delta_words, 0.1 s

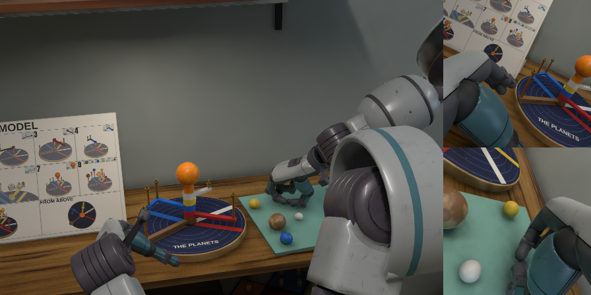R 166 746 1307, 4 97 25, -90 -7 43, 0, tips 25 42 133, 27 70 134, 8 50 80. L -164 654 978, 52 61 60, 72 5 -69, 119, tips 21 14 152, 30 -130 154, 6 -130 155. Base. Camera 757, -1 40 92, 100 2 0

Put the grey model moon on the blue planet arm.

R left 1 up 1 away 3t499500499i500500500m500500501 L right 0t500500500i500500500m500500500 B500500500
